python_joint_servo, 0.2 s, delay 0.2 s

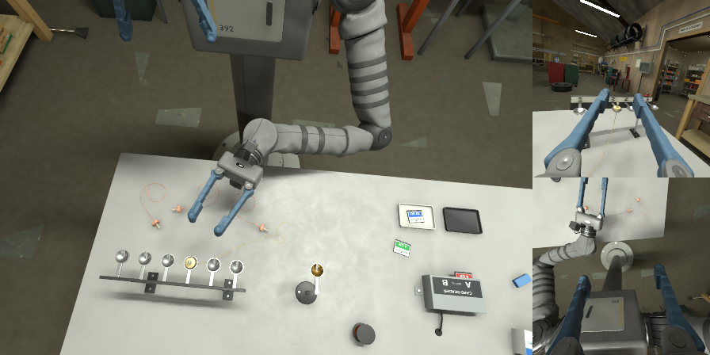R joints 133 31 -82 106 -94 134 -151, 327 -94 449, 0 0 -100, 10 -100 0, 124. L joints 38 26 -66 120 -22 -64 -89, 583 -25 209, 92 -36 14, -37 -93 0, 47. Camera 713 98 813, -37 -2 -93, -10 99 2
right.servo_j([2.330, 0.547, -1.429, 1.854, -1.634, 2.340, -2.632])
right.gripper.move(0.124)
left.servo_j([0.661, 0.454, -1.149, 2.103, -0.387, -1.125, -1.549])
left.gripper.move(0.047)

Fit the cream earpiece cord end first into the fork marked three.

left.servo_j([0.649, 0.468, -1.140, 2.168, -0.359, -1.167, -1.573])
left.gripper.move(0.071)
